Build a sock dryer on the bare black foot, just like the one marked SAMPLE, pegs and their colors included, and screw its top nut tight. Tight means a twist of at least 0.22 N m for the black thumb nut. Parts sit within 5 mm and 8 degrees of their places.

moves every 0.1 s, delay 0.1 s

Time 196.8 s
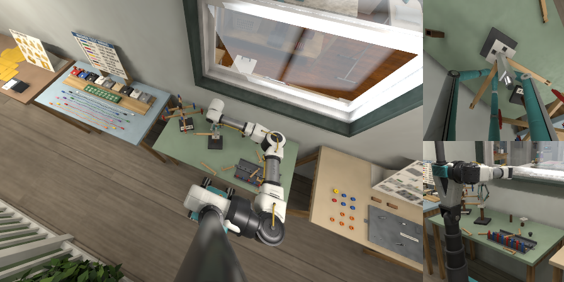C567 R506742376500600504400500504005t500486697i504505697m497505698e577664315

R499510499499500500500
R499511499498500500500
R499510499
R499507499
hold
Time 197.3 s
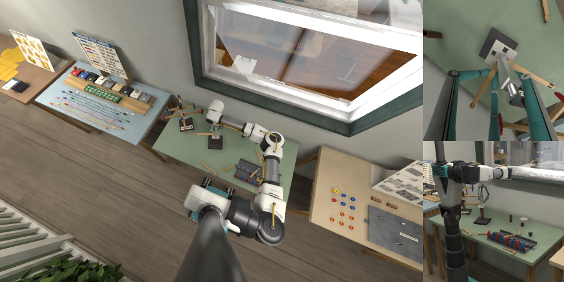C567 R506746376500600503400500504005t500486697i504505697m497506698e577666315

hold
hold
Rt500527489i469479481m532479480
Rt500510497i489493495m511492495
Rt500499500i501500500m499500500
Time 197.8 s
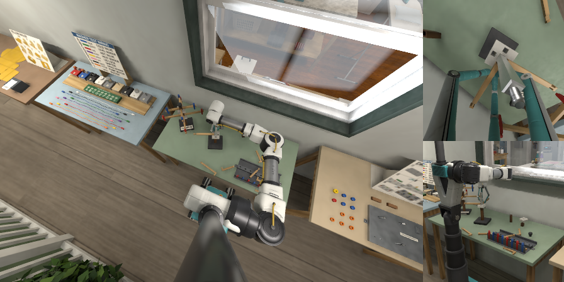C567 R506747376500600503400500504006t500486697i504505697m497506698e577666315

Rt500499500i501501500m499501500
Rt500499500i501500500m499500500
Rt500499500i501500500m499500500
Rt500494500i506502500m494502500
Rt500490501i513505501m486505500
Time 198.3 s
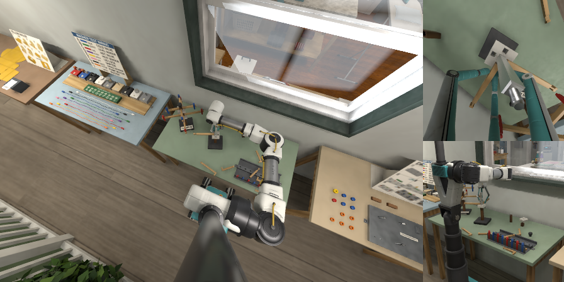C567 R506747376500600502400500504012t500483698i506507698m494507699e577666315

Rt500492501i512504501
Rt500498501i510503502m492502501
Rt500502500i510502502
Rt500504500i510502502
Ri512502503
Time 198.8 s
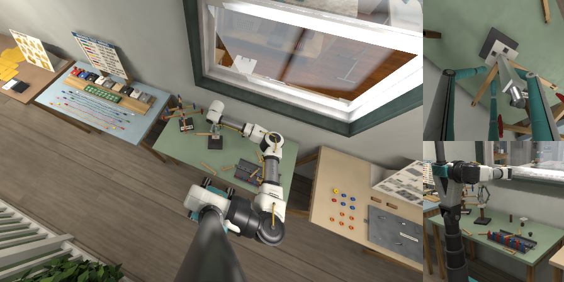C567 R507747376500600503400500504031t500475699i513510698m480512699e577666315

Ri512502503
Ri510503503
hold
hold
R498496499i508503503
R498490499
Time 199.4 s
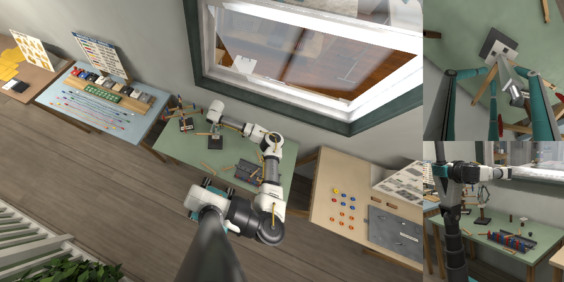C567 R506746376500600502400500504033t500478699i520511699m480511700e577666315

R496480498
R491472497t500496500i505503500m497502500
R474474495500502500500t500494500i504503499m495503500
R453482493500503500500i499501498
R436491490499504500500i496500499
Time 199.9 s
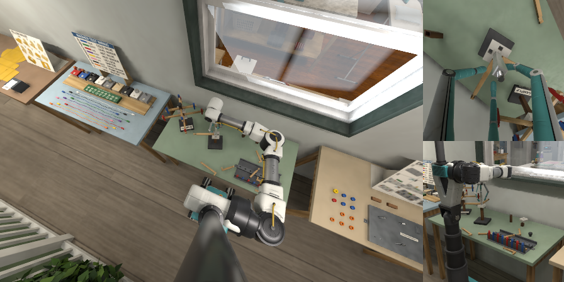C567 R502739376500600503400499505046t500473699i529515701m477514700e575663316

R427496488500505499500i496499499e443498510
R427498482500507500500e445499508
R433499476500511500500
R445499466500516500500
R456500456500521501500
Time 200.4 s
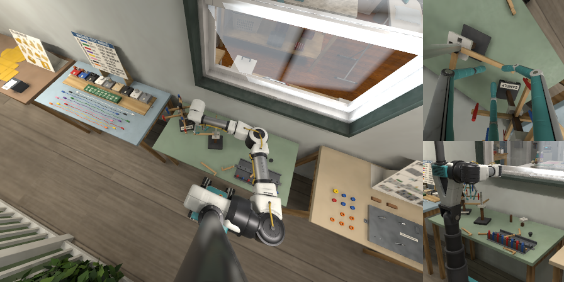C567 R479738370500600502401500512045t500472699i525514700m475514700e557662319

R470499444500527501500
R480499434500532501500
R489499426500536501500e516512497
R493499422500538501500
R497500421499539501500
